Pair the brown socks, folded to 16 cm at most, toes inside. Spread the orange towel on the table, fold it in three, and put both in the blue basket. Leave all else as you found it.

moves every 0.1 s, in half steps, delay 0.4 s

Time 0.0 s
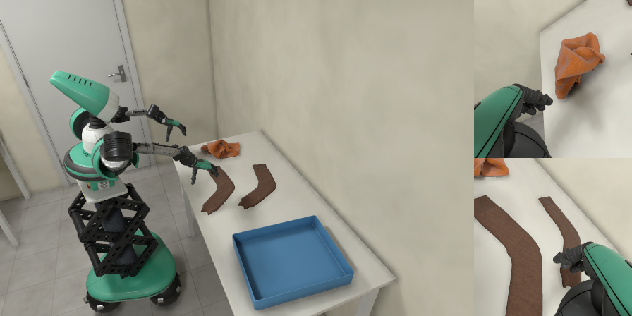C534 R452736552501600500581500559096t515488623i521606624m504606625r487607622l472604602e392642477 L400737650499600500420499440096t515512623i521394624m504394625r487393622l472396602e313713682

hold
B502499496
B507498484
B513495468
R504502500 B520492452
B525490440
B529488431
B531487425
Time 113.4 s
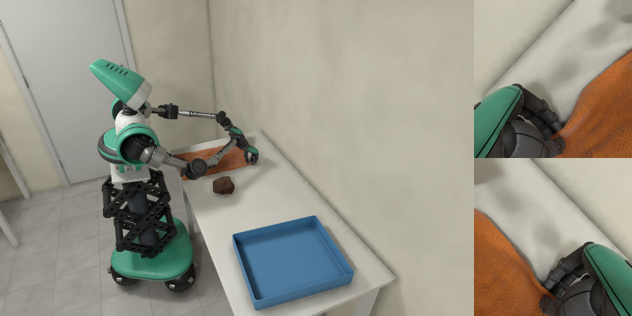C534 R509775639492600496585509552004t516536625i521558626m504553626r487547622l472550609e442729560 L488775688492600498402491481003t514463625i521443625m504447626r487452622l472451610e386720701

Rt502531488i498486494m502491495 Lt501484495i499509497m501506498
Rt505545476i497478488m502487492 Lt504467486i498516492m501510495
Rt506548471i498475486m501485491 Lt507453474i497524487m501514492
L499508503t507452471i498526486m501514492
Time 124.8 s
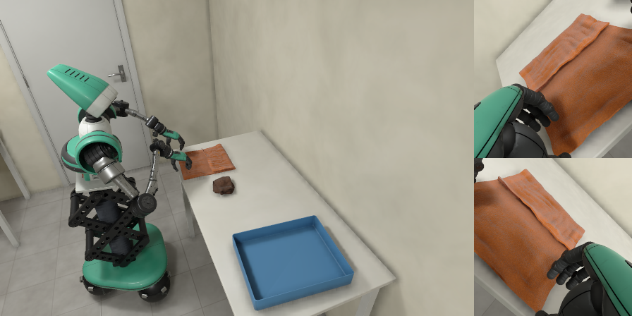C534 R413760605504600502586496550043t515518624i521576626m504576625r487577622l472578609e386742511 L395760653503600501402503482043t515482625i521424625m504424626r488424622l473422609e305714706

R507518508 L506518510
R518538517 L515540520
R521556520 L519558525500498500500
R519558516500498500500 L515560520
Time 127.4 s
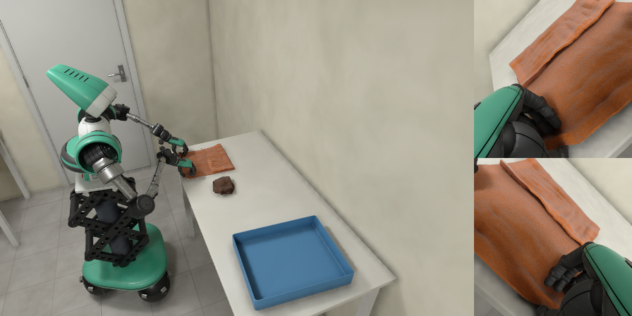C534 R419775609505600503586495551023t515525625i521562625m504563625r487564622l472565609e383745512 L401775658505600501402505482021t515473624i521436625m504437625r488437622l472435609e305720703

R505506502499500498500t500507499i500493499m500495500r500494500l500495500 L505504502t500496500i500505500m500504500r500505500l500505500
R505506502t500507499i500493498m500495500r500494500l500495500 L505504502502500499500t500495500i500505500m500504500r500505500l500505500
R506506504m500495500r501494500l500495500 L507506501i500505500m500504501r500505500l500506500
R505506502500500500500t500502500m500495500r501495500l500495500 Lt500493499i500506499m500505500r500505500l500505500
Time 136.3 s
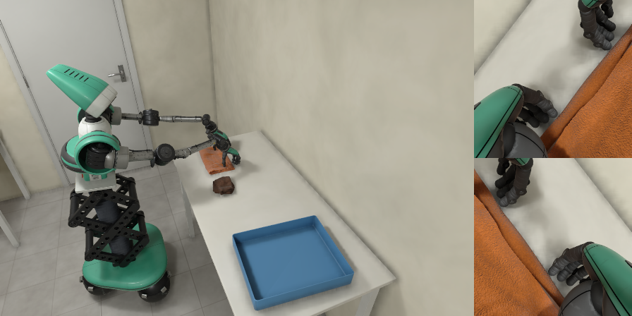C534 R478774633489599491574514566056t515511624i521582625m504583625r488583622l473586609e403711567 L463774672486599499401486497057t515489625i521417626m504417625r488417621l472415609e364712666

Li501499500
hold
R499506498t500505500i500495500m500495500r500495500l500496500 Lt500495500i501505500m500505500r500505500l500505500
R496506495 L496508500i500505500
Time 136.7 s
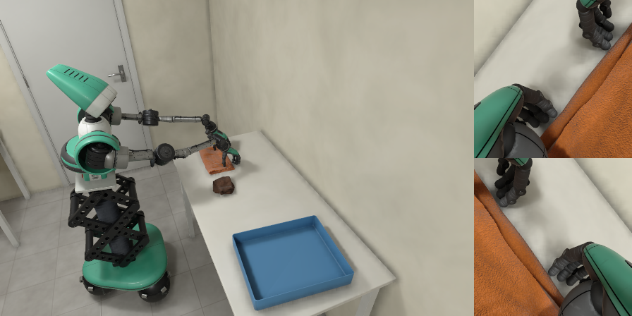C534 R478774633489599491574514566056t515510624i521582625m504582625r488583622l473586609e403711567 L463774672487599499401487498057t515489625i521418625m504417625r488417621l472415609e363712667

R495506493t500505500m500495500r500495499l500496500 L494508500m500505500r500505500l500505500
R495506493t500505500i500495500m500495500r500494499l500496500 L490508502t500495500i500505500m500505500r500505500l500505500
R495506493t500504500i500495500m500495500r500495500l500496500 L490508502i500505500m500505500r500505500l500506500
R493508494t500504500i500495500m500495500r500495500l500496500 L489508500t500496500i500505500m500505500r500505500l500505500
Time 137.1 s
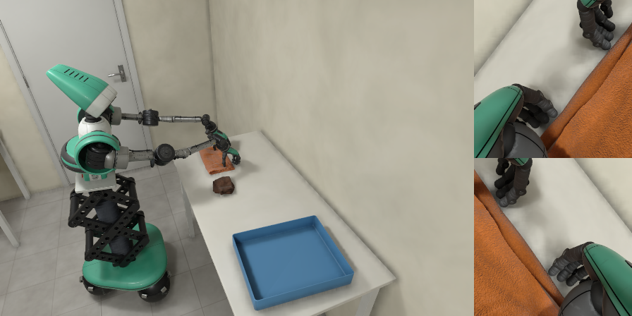C534 R478774633489599491574514566054t515512624i521581625m504580625r488581622l473583609e403712567 L463774672487599499401487498054t515488625i521419625m504420625r488419621l472418609e363712667

R495508493t500504500i500495500m500495500r500495500l500496500 L490508502t500496500i500505500m500505500r500505500l500505500
R495506493t501504500i500495500m500495500r500495500l500496500 L492508501t500496500i500505500m500505500r500505500l500505500
R495508493t501504500i500495500m500495500r500495500l500496500 L492508501t500496500i500505500m500505500r500504500l500505500
R495508493t500504500i500495500m500495500r500495500l500496500 L492508501t500496500i500505500m500505500r500505500l501505500
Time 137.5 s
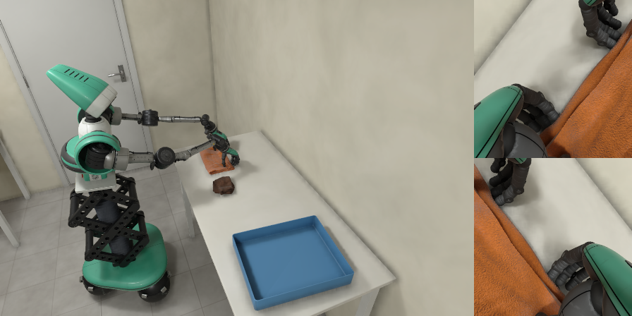C534 R477775632489599491574514566043t514517624i521575625m504574625r488574622l472578609e403714564 L462775672487599499401487498044t515484625i521423625m504426625r488426621l472424609e362714669

R494508491t500504500i500495500m500495500r500495500l500495500 L490508502t500495500i500505500m500505500r500504500l501505500
R494506491t500504500i500494500m500495500r500495500l500495500 L492508501t500496500i500505500m500505500r500504500l500505500
R495508493t501503500i500494500m500495500r500495500l500495500 L492508501t500496500i500506500m500505500r500504500l500505500
R495508493t500503501i500494500m500495500r500495500l500495500 L492508501t500496500i500506500m500505500r500504500l500505500
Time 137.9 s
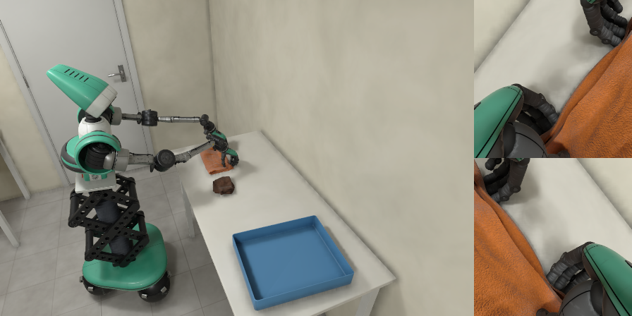C534 R476775631489599491574514566033t515521624i521570626m504568625r488568621l472573609e404717562 L461775672486599499401486498034t515479624i521429625m504432625r488431621l472430609e360715670

R495508493t500503501i500493500m500495500r500495500l500494500 L490508502t500496500i500506500m500505500r500504500l500505500
R494508491t501504501i500492500m500495500r500495500l500494500 L490508502t500496500i500507499m500505500r500505500l500505500
R494510491t501505500i500491499m500494500r500495500l500494500 L493510503t500496500i500507499m500505500l500505500
R494510491t501506500i500490499m500494500r500495500l500494500 L493510503t500496500i500507499m500506499r500505500l500505500
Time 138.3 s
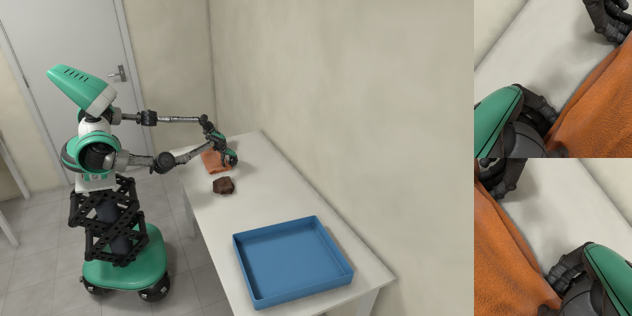C534 R475775631489599491574514566022t514526624i521565626m504562625r488562622l472567609e404718559 L459775672486599499401486498023t515474624i521434626m504438625r488437621l472437609e359716672

R494510491t500507500i500492499m500493499r500495500l500494500 L491510504i500507499m500506499r500505500l500505500
R496510491t500502500i500496499m500492499r500495500l501494500 L489510505t501500500i499508499m500506499r500505500l500505500
R496510491m500492498r500494500l501494500 L489510505i499503499m500506499r500505500l500505500
R496510491i499497498m500492498r500495500l500494500 L489510505m500507499r500505500l500504500
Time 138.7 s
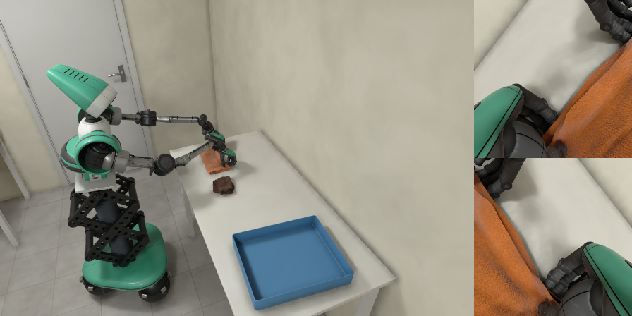C534 R474774630489599491574514566014t515529625i521559627m504557626r488556622l472560609e404720557 L458775672486599499401486498015t514470624i521439626m504443626r488442621l472443609e357717674

R496510491t501522493i499485495m501494496 Lm500507499r500505500
Rt503538484i498477491m501490494 L493508505t500492498i500507498m500504498r500503500l501500500
Rt505548473i497472486m502487491 Lt502474491i499516494m501508495
Rt505546474 Lt504460481i499524489m501512492
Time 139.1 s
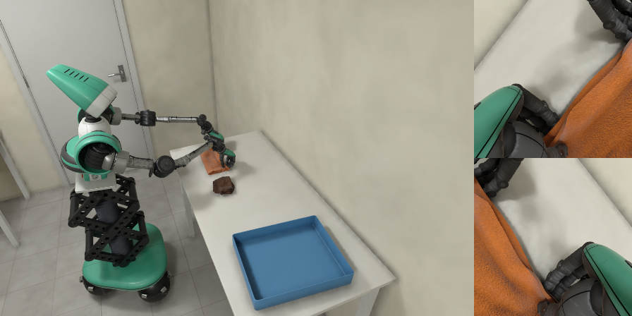C534 R473774629489599491574514566011t516529625i522558627m503553627r487550622l473552610e404721555 L457775672486599499401486498012t515471624i521441626m504446626r488448622l472449609e356718675

Ri498474487m503487493 Lt505457477i498525488m501514492
Rt506546474i497473486 Li499525488r500501500l500501500
Rm504487493 Lt506459478i500525488m503515492r500502500
Ri497472486m504486493 Li498526488m503516492
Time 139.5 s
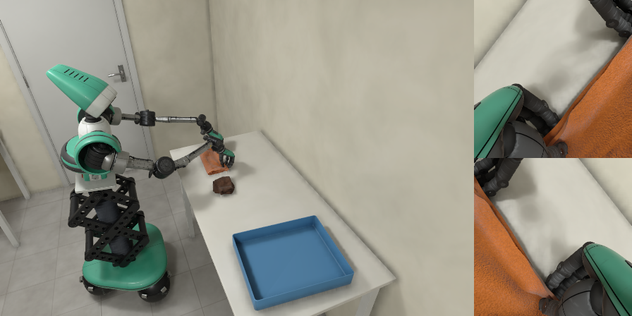C534 R472774629489599491574514566003t516534624i521553626m501551625r487548622l472549610e404722554 L456775672486599499401486498008t516468624i521443625m504447626r488451622l473450609e355718676

R503508492 Lt505459478
R501502491t506546473 L497500503t505459477i498528487m501518491
R496492491t505547473m503485492 L492490501t505458477
R491476489i496471485 L488474498i497528486
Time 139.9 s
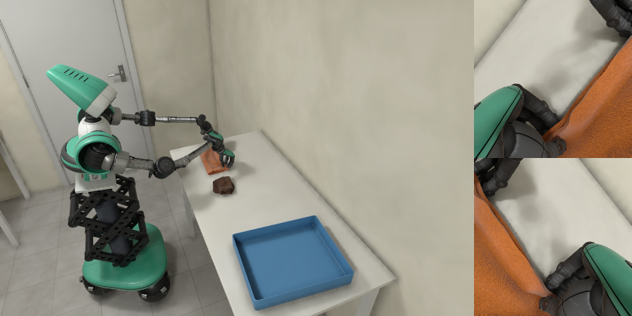C534 R472774629489599491574514566002t516535624i521553626m501551625r487548622l472549610e404722554 L456775672486599499401486498005t516465623i521444626m503447626r487452622l473451609e355718676

R486458486 L483456496t505457476i497529486m501519490
R478440483499500498500 L477438492
R471426482m504485492 L471424488
R464418476501500497500 L465414484501500497500t505456475
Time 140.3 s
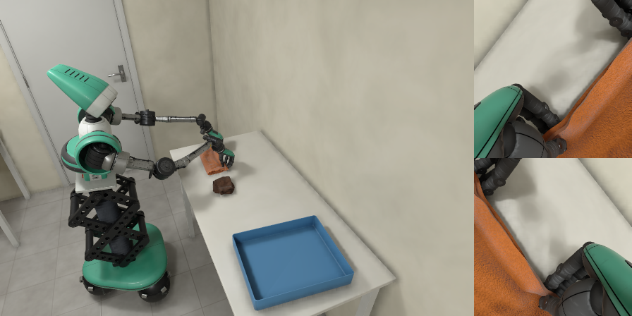C534 R472773628489599491574514566002t517536624i522554627m502552626r487548622l472549610e404722553 L455773671486599499401486498004t517465624i521444626m505447627r487452622l473451609e354718677

R456412472501502497500 L458410481500500496500i497529485
R446414468504504494500 L449412475500500494500
R438416465506504493500 L444416473501502491500e459486543
R432424461507504491500 L437422467502502488500e455488542
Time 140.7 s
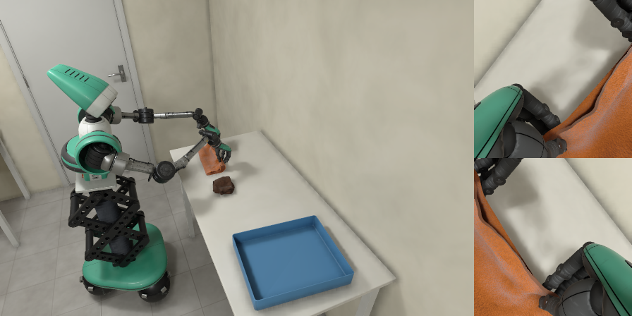C534 R467761626490599491574513566001t517536624i522554627m502551626r488548622l472549610e405723547 L451761669486599499401486498004t516465624i522445627m503448627r487452622l473451609e351717682

R429426458506506489500 L432426465501502487500e451490539
R424430456508506488500 L428428462500504485500
R422432456510506487500m503484491 L428430462500504483500
R427438458508506488500e496500454 L431438463498504486500i497530485
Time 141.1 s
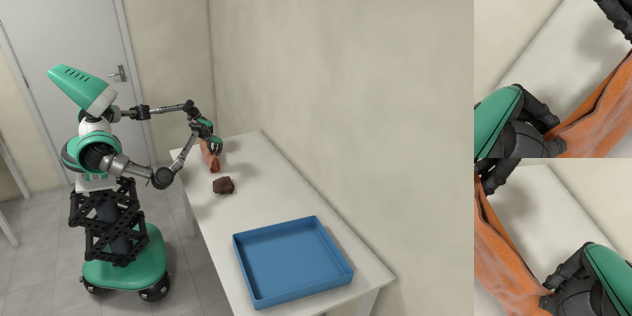C534 R457744620495600496576507565001t517536624i522554627m502551626r488548622l472549610e405725537 L442744664493600500400493499004t516465624i521445627m503448627r487452622l473451609e344715690

R436444464507506491500e498494464 L439444467499502487500
R447454470506504493500 L450454473500502489500
R455462475506504493500 L459462478501502491500t505456475
R467472483 L470474484500502494500
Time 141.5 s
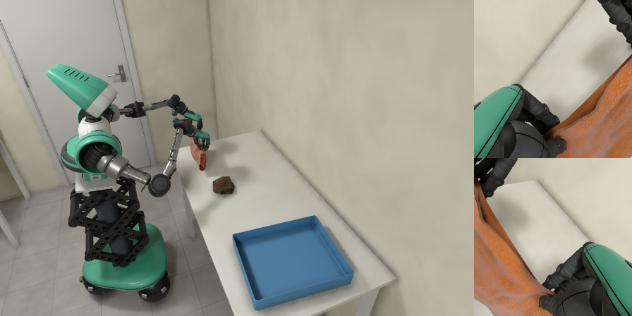C534 R442731613504600502579495562001t517536624i522554627m504552627r488548622l472549610e404727526 L429730656505600500400505501004t516465624i521445627m503447628r487452622l473451609e335713697

R478482488501502497500 L480480489
R491490493 L490490496
hold
hold
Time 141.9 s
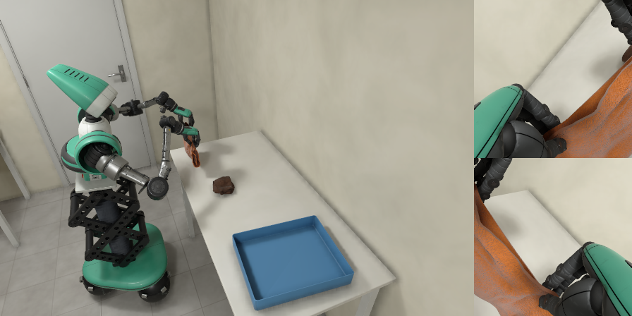C534 R433722607511599507580487559001t518537624i522554627m505552627r488548622l472549610e403726520 L419722651513599500401513502003t516464624i522445627m503447628r487452622l473451609e329712700

hold
hold
hold
hold
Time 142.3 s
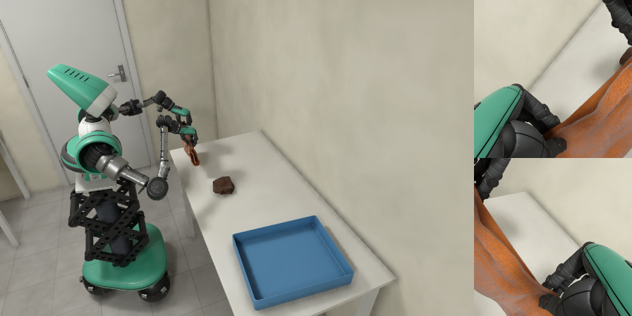C534 R431720606511599507580487558001t518537624i522554627m505552627r488548622l472549610e403726519 L417720650513599500401513503003t516464624i522444627m503447628r487452622l473451609e328711701

hold
hold
hold
hold
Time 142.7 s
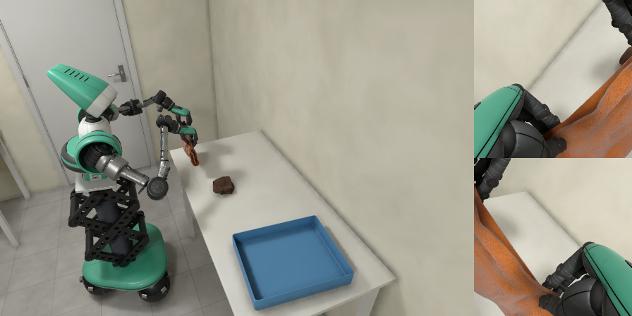C534 R431720606511599507580487558001t518537624i522554627m505552627r488548622l472549610e403726519 L417720650513599500401513503003t516464624i522444627m503447628r487452622l473451609e328711701

hold
hold
hold
B500497500
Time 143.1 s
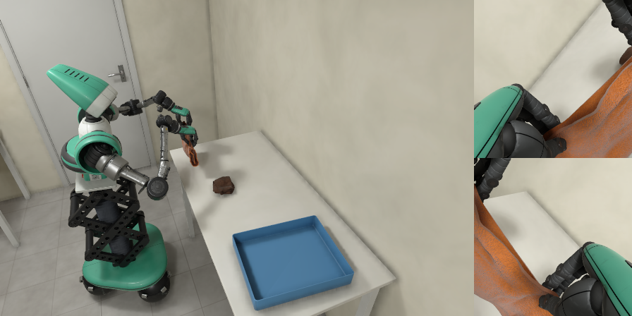C534 R431720606511599507580487558001t518537624i522554627m505552627r488548622l472549610e403726519 L417720650513599500401513503003t516464624i522444627m503447628r487452622l473451609e328711701

B500493500
B501487500
R500500496502500499500 B502482500
B502475500
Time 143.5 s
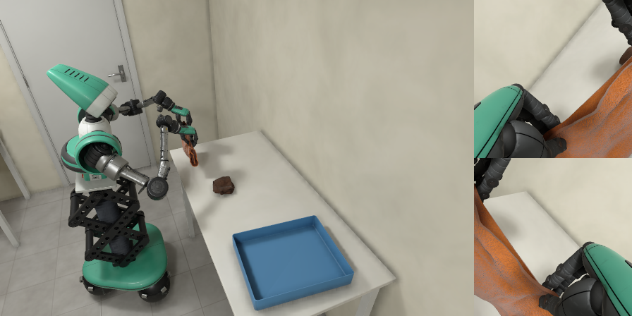C534 R431720606511599507580487558001t518537624i522554627m505552627r488548622l472549610e403726519 L417720650513599500401513503003t516464624i522444627m503447628r487452622l473451609e328711701

B502470501
B503465501
L500498496 B503461501
B503456500
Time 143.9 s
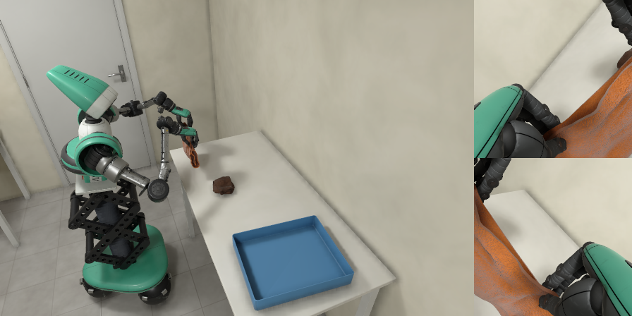C534 R433720602512599507580486558001t518537624i522554627m505552627r488548622l472549610e405726515 L420720645513599500401513503003t516464624i522444627m503447628r487452622l473451609e330711697

B503451500
B504447500
B505443501
B505440501
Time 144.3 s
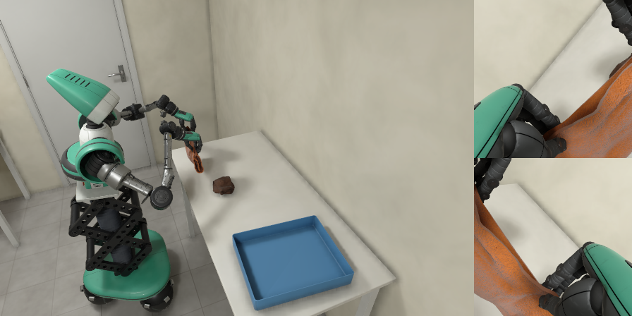C534 R439720589512599507580486558001t518537624i522554627m505552627r488548622l472549610e411726503 L426720632513599500401513502003t516464624i522444627m503447628r487452622l473451609e336711685

B505436501
B505434501
B505431501
B505429501
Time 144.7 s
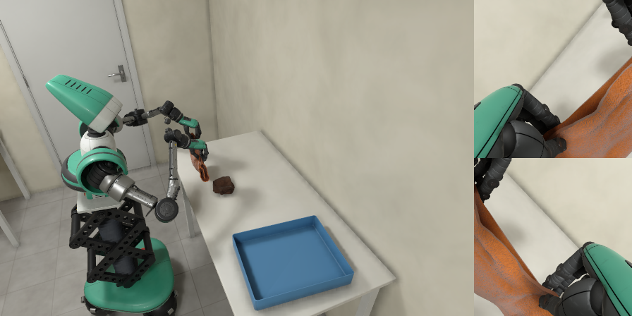C534 R449720569512599508580486559001t518537624i522554627m505552627r488548622l472549610e420726484 L436720613513599500401513502003t516464624i522444627m503447628r487452622l473451609e345711666

B506426501
B506425501
B506425501
B505425501
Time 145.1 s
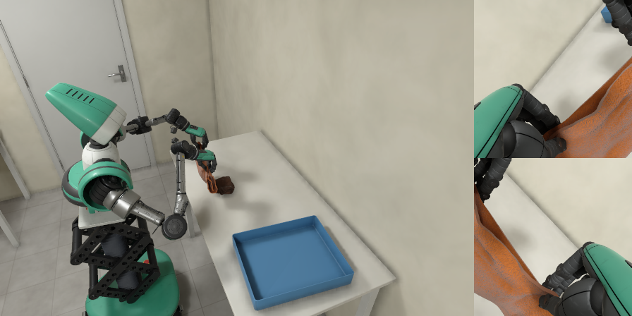C534 R461720545512599508580486559001t518537624i522554627m505552627r488548622l472549610e432726461 L448720589513599500401513502003t516464624i522444627m503447628r487452622l473451609e356711643

B506424501
B506424501
B506425500
B505426500
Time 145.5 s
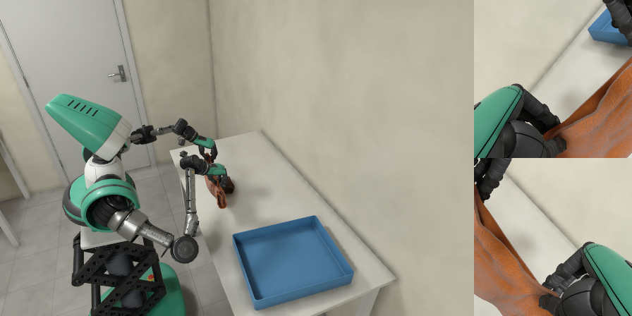C534 R475720518511599508580486559001t518537624i522554627m505552627r488548622l472549610e446726434 L461720562513599500401513502003t516464624i522444627m503447628r487452622l473451609e370711616

B505428501
B506430501
B506433501
B505435501
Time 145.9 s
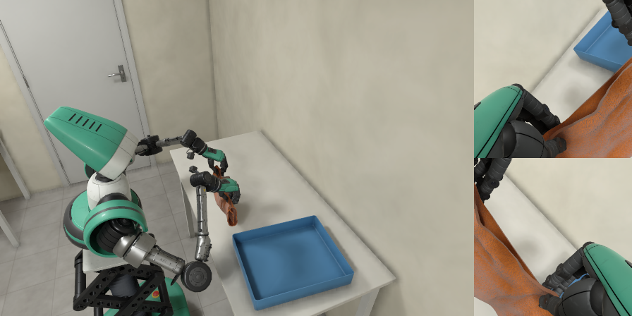C534 R488720491511599508580486559001t518537624i522554627m505552627r488548622l472549610e460726407 L475720535513599500401513502003t516464624i522444627m503447628r487452622l473451609e383711588

B504438501
R498498501 B504441500
B504445500
B504450501
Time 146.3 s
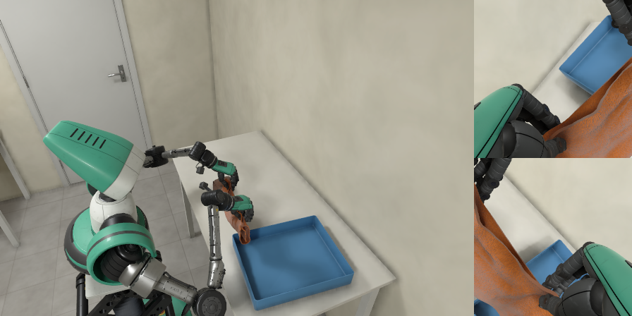C534 R501720467511599508579486559001t518537624i522554627m505552627r488548622l472549610e473726382 L487720510513599500401513501003t516464624i522444627m503447628r487452622l473451609e396711563

B504454501
B504459501
B503463500
B502469500
